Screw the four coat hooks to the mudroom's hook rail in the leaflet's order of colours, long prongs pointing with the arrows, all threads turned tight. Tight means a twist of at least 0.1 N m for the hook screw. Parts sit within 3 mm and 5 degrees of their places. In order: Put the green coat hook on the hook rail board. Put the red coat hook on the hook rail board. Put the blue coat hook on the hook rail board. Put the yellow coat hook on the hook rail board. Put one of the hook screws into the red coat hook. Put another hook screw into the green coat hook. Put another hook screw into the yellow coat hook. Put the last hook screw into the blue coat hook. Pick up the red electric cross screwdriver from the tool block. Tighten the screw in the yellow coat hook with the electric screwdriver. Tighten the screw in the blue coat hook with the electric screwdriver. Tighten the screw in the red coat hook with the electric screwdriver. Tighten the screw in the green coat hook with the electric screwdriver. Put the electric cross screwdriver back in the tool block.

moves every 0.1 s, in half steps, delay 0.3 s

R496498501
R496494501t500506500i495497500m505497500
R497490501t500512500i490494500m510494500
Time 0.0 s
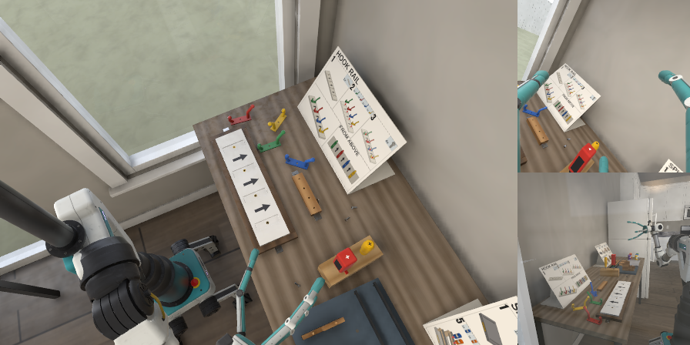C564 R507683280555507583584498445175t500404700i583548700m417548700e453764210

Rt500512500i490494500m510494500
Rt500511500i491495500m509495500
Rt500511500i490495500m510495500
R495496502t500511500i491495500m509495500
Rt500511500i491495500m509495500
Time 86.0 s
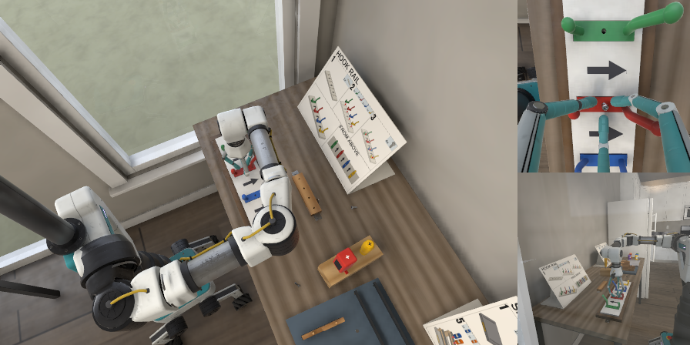C564 R467783393500600500599500486024t500482700i516509700m484509699e496699310

Rt500505500i495497500m504498500
Rm504498500
Rt500505498i495497498m505497498
Rt500501500i499500500m502499500
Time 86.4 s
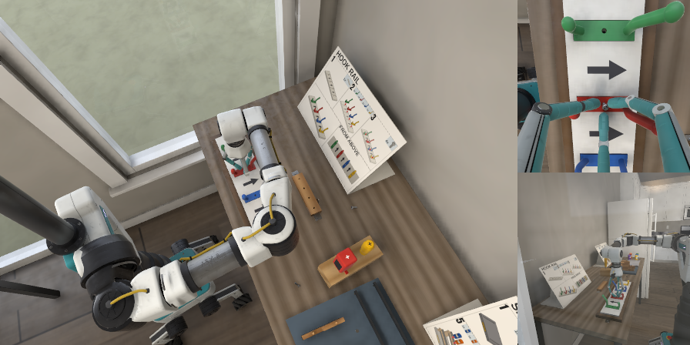C564 R466783393500600500599500486014t500488700i511507700m488507699e497699310

Rt500499500
Rt500498501
Ri501500500
R497498501
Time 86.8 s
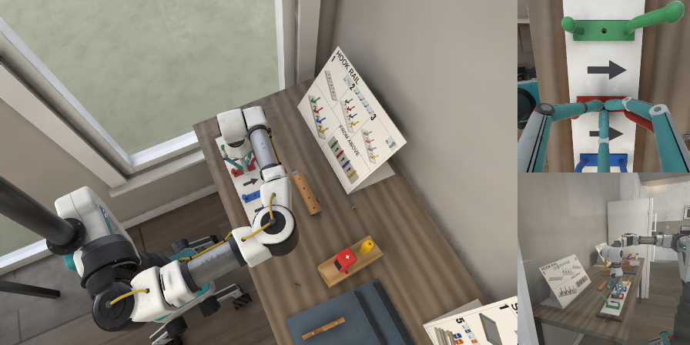C564 R466783393500600500599500486005t500491699i507505699m492505699e497699310

Rm499500501
Rt500497500i503501500m497502501
Rt500492500i507504500m491505500
Rm490505500
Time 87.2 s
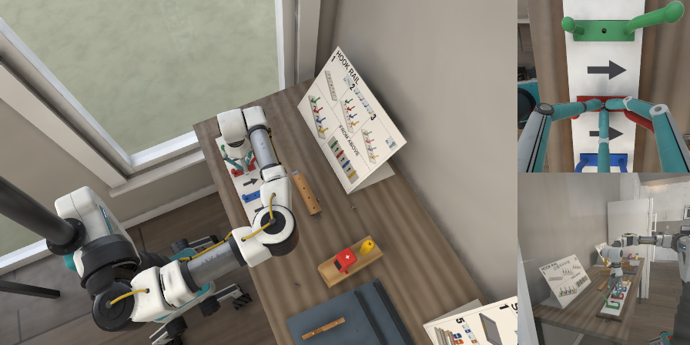C564 R467783393500600500599500486007t500490700i509505699m492505699e497699310

Rm495503500
hold
Rm502499500
hold
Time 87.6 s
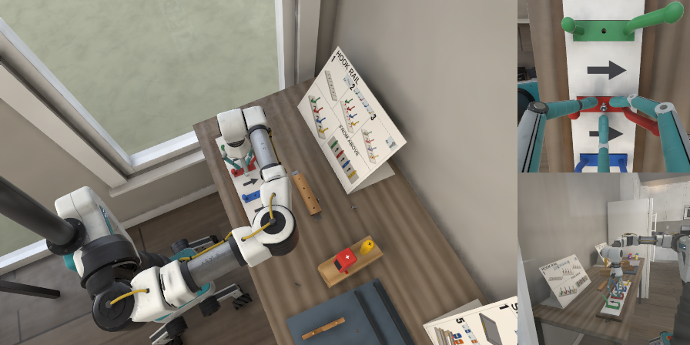C564 R467783393500600500599500486024t500482700i515508699m483510700e496699310

R499504497
R499508496
hold
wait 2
Rt500503500i498499500m503498500
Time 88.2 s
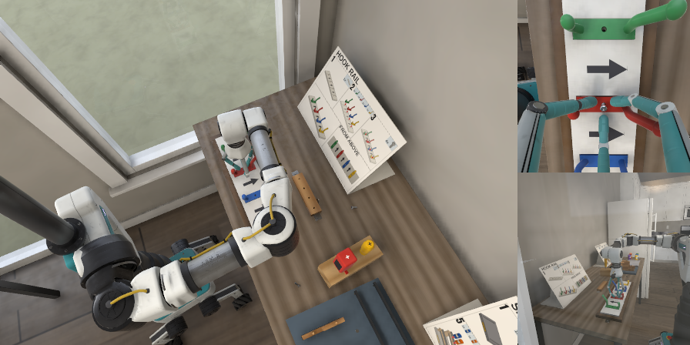C564 R467784393500600500599500486023t500482700i516509699m484509700e497699310

Rt500505500i496498500m505497500
Rt500505500i496498500
Rt500504498i495497498m505497498
Rt500501500i499499500m501500500
R497498503
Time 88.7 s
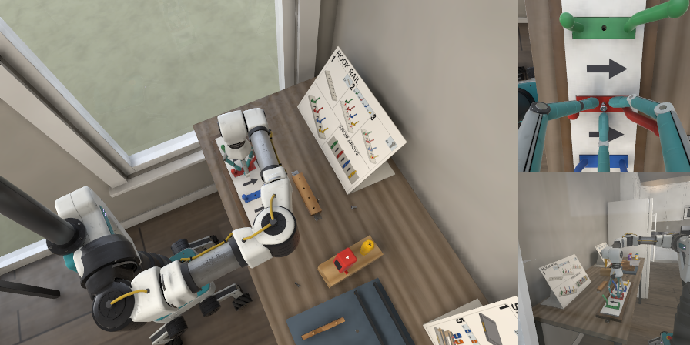C564 R467785393500600500599500486014t500487700i512507699m489506700e497699309

Rt500501500i498499500m502499500
R496498505t500499500i500500501m499500500
R496498505t500499500m499500500
R496498505i501501500
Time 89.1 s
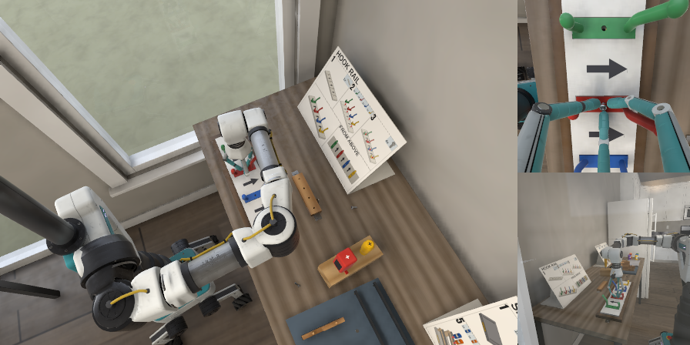C564 R467785393500600500599500486012t500488699i511506699m490506699e497699309

R496498505
hold
R495498502
hold
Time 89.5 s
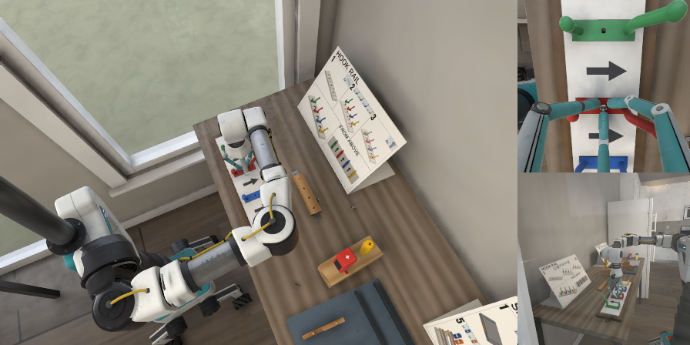C564 R467785393500600500599500486013t500487699i511506700m489506699e496699310

hold
hold
R498498499m502499500
R499498497
R499498496
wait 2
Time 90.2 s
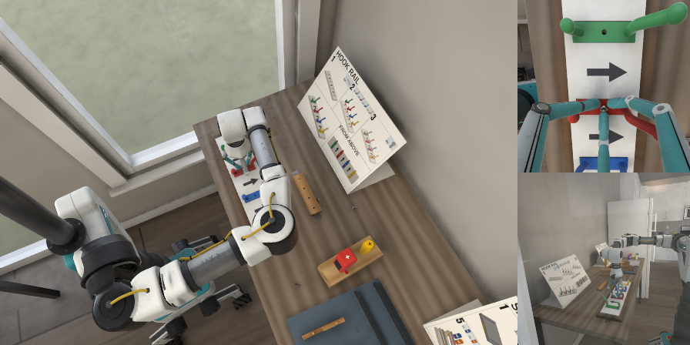C564 R466785394500600500599500486013t500487699i511506699m488507700e496699311

Rm500500499
Rm499500500
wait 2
Rt500494500i505503500m495503500
R497496501
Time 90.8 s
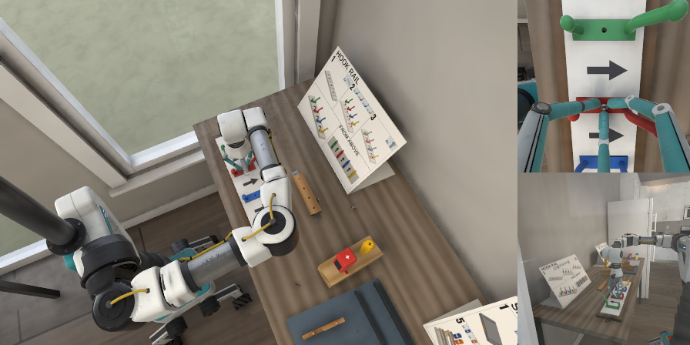C564 R466785393500600500599500486013t500487699i511506699m489506700e497699310

R497486501t500496500
R497474501
R497462501
R498458499
R498466499
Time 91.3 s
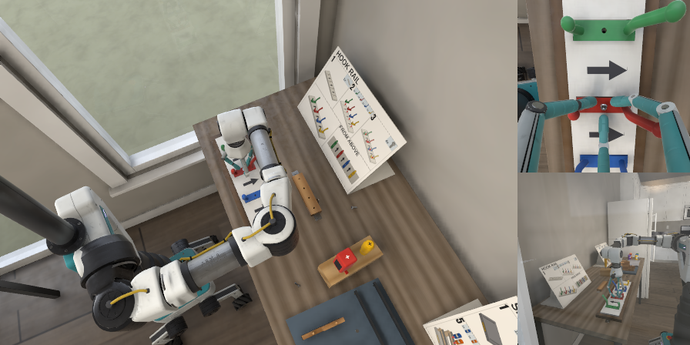C564 R466783393500600500599500486024t500482699i516509699m484509700e496698310

hold
hold
hold
R500472500
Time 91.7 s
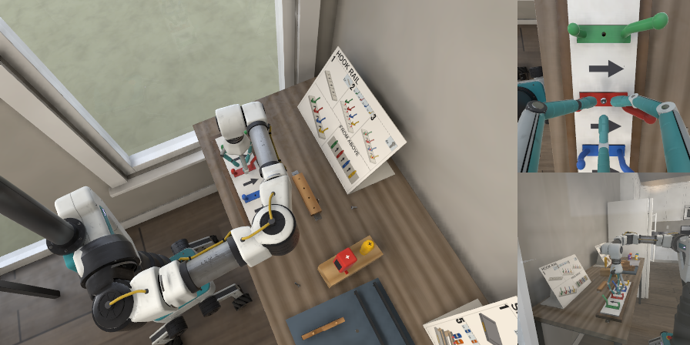C564 R467777393500600500599500486024t500482699i516509699m484509700e497696309

R508446496500502500500
R536428488499508502500
R568434476496516505500
R598456465495522509500
R615478458494524511500
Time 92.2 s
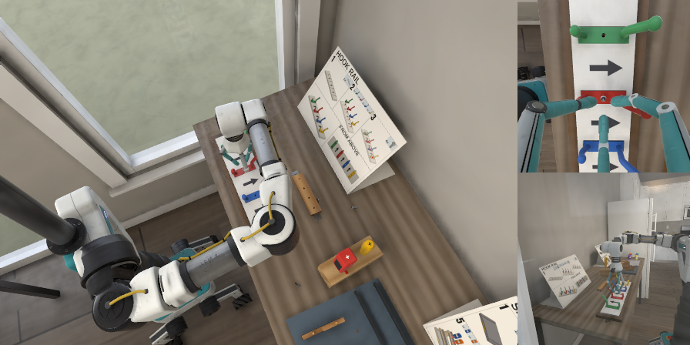C564 R467773393500600500599500486024t500482699i516509699m484509700e497694309

R622496455493524513500
R622502455492526512500
R623506455492526510500
R623506455490526509500
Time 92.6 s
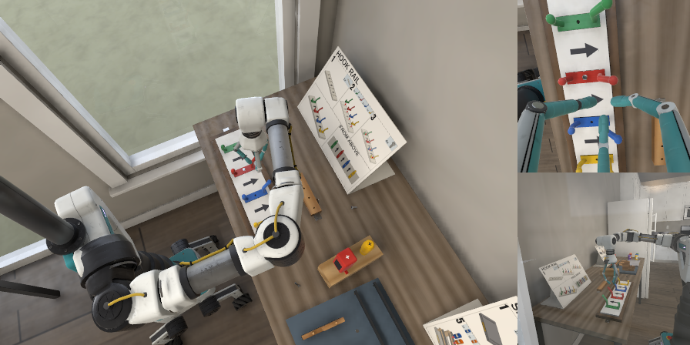C564 R482765387495600498597504475024t500482699i516509699m484509700e500691300

R623506455491526507500
R625506454491526507500
R623508455491524507500
R616514455491524507500
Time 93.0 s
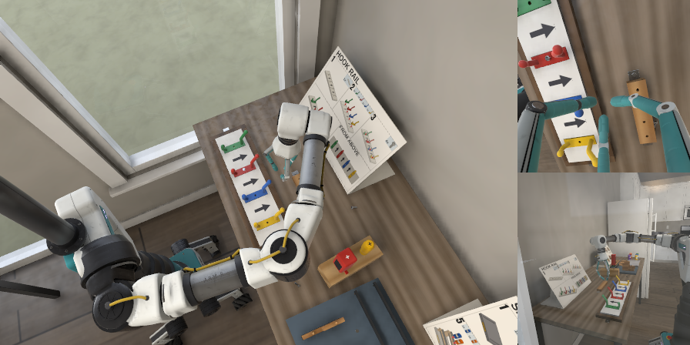C564 R504766379487599495591510459024t500482699i516509699m484509700e502694294

R600532459491522507500
R581548465492518506500
R547556476
R517550487496504499500
